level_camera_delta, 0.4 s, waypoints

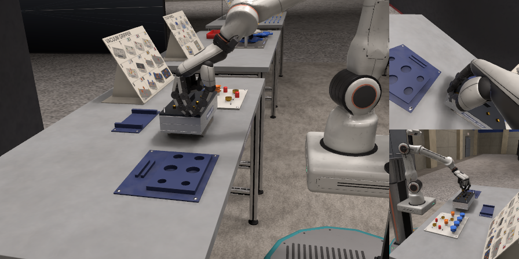R -10 362 1082, -1 100 -4, -98 0 18, 3, tips 23 59 173, 32 72 176, 16 96 181, -14 57 87, -30 57 78. Base. Camera 468, -1 37 93, 100 4 0

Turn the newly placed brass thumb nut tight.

R502502516504551498499t498490503i502502502m493487496r499502494l500501495 B500500500
